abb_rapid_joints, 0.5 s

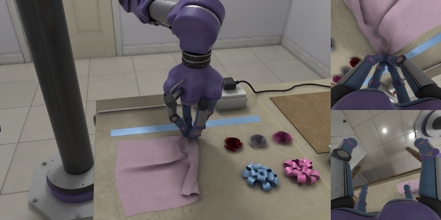R joints 45 -6 66 117 146 22, 708 -204 930, 0 0 -100, -21 98 0, 195, tips 0 -110 179, 109 0 179, 0 109 179, -109 0 179. L joints 26 4 74 140 124 -141, 630 289 767, 0 0 -100, -11 -99 0, 0, tips 0 10 181, 12 -2 181, 0 -9 183, -10 1 183. Camera 1118 30 1217, -76 30 -58, 36 93 0
T_ROB_R: MoveAbsJ [45.4,-5.5,66.3,117.2,146.1,21.8], vmax, fine, tool0;
T_ROB_R: g_MoveTo 195.4;
T_ROB_R: Set_thumb [0.0,-109.6,178.9];
T_ROB_R: Set_index [109.4,0.0,179.0];
T_ROB_R: Set_middle [0.0,109.4,179.0];
T_ROB_R: Set_ring [-109.4,0.0,179.0];
T_ROB_L: MoveAbsJ [25.9,3.6,74.1,140.0,124.5,-140.7], vmax, fine, tool0;
T_ROB_L: g_MoveTo 0.0;
T_ROB_L: Set_thumb [0.0,10.0,181.0];
T_ROB_L: Set_index [12.1,-1.8,181.3];
T_ROB_L: Set_middle [0.5,-8.7,182.6];
T_ROB_L: Set_ring [-10.4,1.5,182.5];

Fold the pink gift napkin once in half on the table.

T_ROB_L: MoveAbsJ [25.4,3.4,74.6,138.7,125.4,-141.3], vmax, fine, tool0;
T_ROB_L: Set_thumb [0.0,-16.9,163.1];
T_ROB_L: Set_index [-26.3,-0.2,153.3];
T_ROB_L: Set_middle [0.2,30.5,155.1];
T_ROB_L: Set_ring [29.3,0.3,154.7];
